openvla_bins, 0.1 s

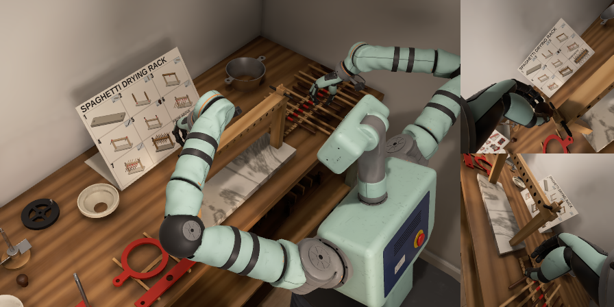R 291 -164 1616, -1 70 72, -98 -14 13, 20, tips 12 23 105, 18 56 106, 4 56 106. L -102 -22 1300, -1 70 72, 76 47 -45, 21, tips 12 -24 105, 20 -58 105, 3 -58 104. Base. Camera 1250, 1 -70 -72

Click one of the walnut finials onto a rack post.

128 128 128 128 128 128 65 128 128 128 128 128 128 128 128 128 128 130 131 128 128 128 20 128 128 128 128 128 128 128 128 128 128 128 128
